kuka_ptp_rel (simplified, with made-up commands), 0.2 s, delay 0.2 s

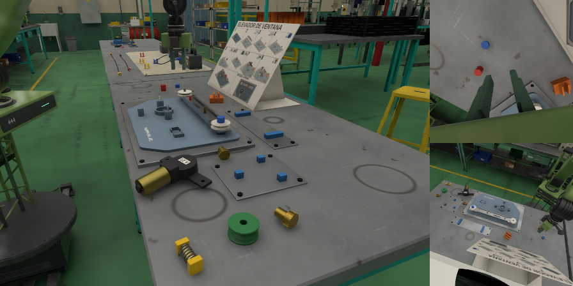R joints -12 31 107 0 41 -72, 781 157 88, 0 0 -100, 100 -9 0, 34. Torso joints 561. Base. Camera 1014 -997 301, -7 90 -42, 100 7 -1

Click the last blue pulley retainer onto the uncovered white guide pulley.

PTP_REL {A1 -1.27, A2 1.03, A3 1.03, A4 0.02, A5 -2.05, A6 1.26}
